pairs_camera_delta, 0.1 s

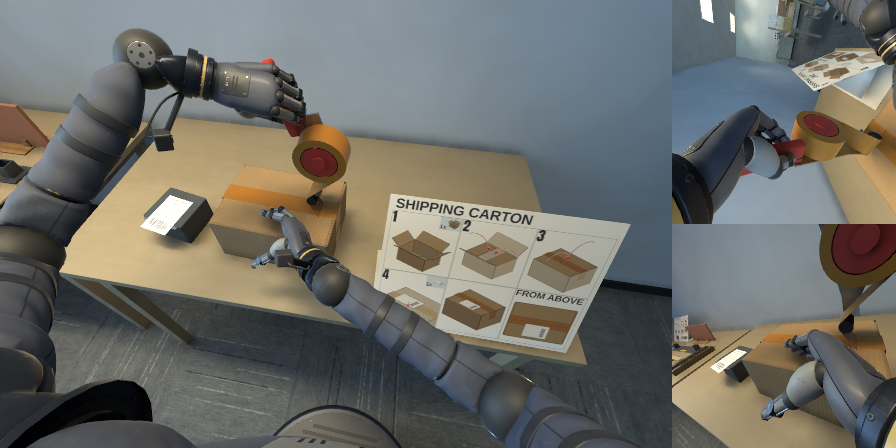R -161 30 663, -82 14 56, 11 -92 39, 96, tips 15 -12 123, 21 105 125, 4 107 125, -13 107 122, -23 98 105. L -82 -187 545, 45 1 90, -88 -18 44, 16, tips 16 -29 124, 17 -60 125, 4 -59 125, -12 -55 121, -28 -55 109. Base. Head 12 53. Camera 694, 0 -61 -79

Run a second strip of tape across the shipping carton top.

R: position x=+0 y=+7 z=+7 rotation rx=-2.5 ry=-0.2 rz=+0.5 thumb thumb_x=-1 thumb_y=+0 thumb_z=+0 index index_x=+0 index_y=+1 index_z=-1 middle middle_x=+0 middle_y=+0 middle_z=+0 ring ring_x=-3 ring_y=-3 ring_z=+1 little little_x=-8 little_y=-8 little_z=+3 | L: position x=-1 y=-1 z=+0 rotation rx=-0.1 ry=+0.3 rz=-0.2 grip=-15 thumb thumb_x=+5 thumb_y=-38 thumb_z=-17 index index_x=+3 index_y=+24 index_z=-11 middle middle_x=+0 middle_y=+6 middle_z=-3 ring ring_x=+1 ring_y=+7 ring_z=-3 little little_x=+0 little_y=+0 little_z=+0 | base forward=+0 left=+0 turn_left=+0.0
